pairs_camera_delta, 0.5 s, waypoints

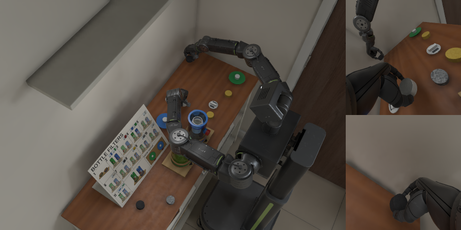R 101 -346 2135, 0 53 85, -77 -54 33, 24, tips 13 14 104, 12 63 105, 5 38 53, -8 34 48, -18 33 44. L 60 -75 1966, 0 53 85, -41 77 -48, 24, tips 13 -15 104, 13 -66 105, 5 -37 56, -9 -35 49, -18 -34 45. Base. Camera 1704, 0 -53 -85

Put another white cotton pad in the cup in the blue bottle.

R: position x=+0 y=+0 z=+0 grip=-15 thumb thumb_x=+0 thumb_y=+13 thumb_z=-2 index index_x=+1 index_y=-13 index_z=-2 middle middle_x=+0 middle_y=+0 middle_z=+0 ring ring_x=-1 ring_y=+1 ring_z=-1 little little_x=+0 little_y=+1 little_z=-1 | L: position x=+4 y=-8 z=-32 grip=-15 thumb thumb_x=+1 thumb_y=-7 thumb_z=-1 index index_x=+0 index_y=+7 index_z=-1 middle middle_x=+0 middle_y=+0 middle_z=-1 ring ring_x=+0 ring_y=+0 ring_z=+0 little little_x=+0 little_y=+0 little_z=+0 | base forward=+0 left=+0 turn_left=+0.0
